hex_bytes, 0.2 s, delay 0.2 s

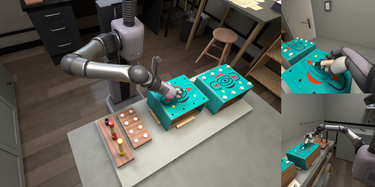R 180 520 408, 58 66 48, 63 0 -77, 11, tips 12 27 105, 19 52 105, 5 51 105, -9 36 47. Base. Camera 708, 4 80 60, 100 -4 0

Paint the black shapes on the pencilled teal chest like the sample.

7E57C07E8800800800FFF800800800800800800800800800800800800800800800
